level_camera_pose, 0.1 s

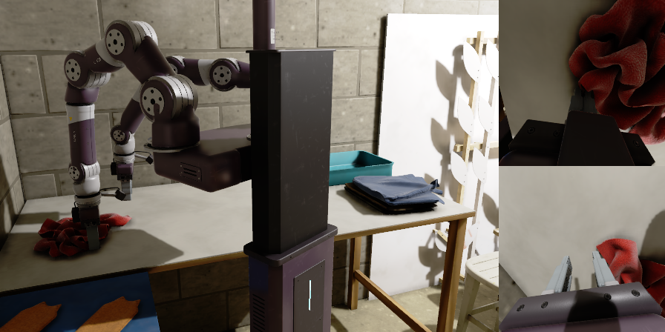R -428 466 1356, -6 99 13, 20 14 -97, 40. L -454 525 1088, 1 100 0, -34 0 94, 5. Base. Camera 1342, 0 27 96, 100 2 0
R393617589494599513520514403040 L387631522501600500466500594005 B500500500

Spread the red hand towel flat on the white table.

R393616583498600502525503403040 L387632522501600500466501594007
